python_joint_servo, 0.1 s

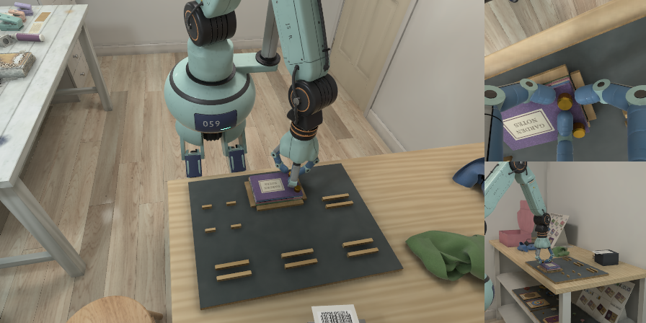R joints -21 25 117 -7 30 -12, 380 156 40, 0 -1 -100, 78 63 -1, 24, tips 0 -20 133, 17 10 133, -18 10 132. Torso joints 260. Base. Camera 848 -93 615, -68 16 -72, 19 98 4
arm.servo_j([-0.372, 0.445, 2.049, -0.121, 0.516, -0.204])
arm.gripper.move(0.024)
arm.move_thumb(0.000, -0.020, 0.133)
arm.move_index(0.017, 0.010, 0.133)
arm.move_middle(-0.018, 0.010, 0.132)
torso.move(0.260)
base.move(0.000, 0.000, 0.000)

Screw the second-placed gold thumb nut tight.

arm.servo_j([-0.372, 0.445, 2.050, -0.121, 0.514, -0.203])
arm.gripper.move(0.020)
arm.move_thumb(0.000, -0.017, 0.133)
arm.move_index(0.014, 0.008, 0.133)
arm.move_middle(-0.015, 0.009, 0.132)
